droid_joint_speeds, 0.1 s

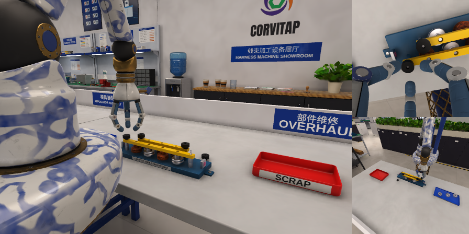R joints -23 26 -3 124 3 30 152, 411 132 922, 0 0 -100, -70 -71 0, 35, tips 0 -25 146, 23 12 147, -22 13 147. Torso joints 590. Base. Camera -94 -361 1111, 84 50 -22, 52 -86 0

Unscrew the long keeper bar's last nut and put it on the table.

[-0.18, 0.02, -0.23, 0.03, 0.32, -0.03, 0.10, 0.75, 0.000, 0.000, 0.000, 0.000, 0.000, 0.000, 0.000, 0.000, 0.000, 0.009, 0.000, 0.000, 0.00]
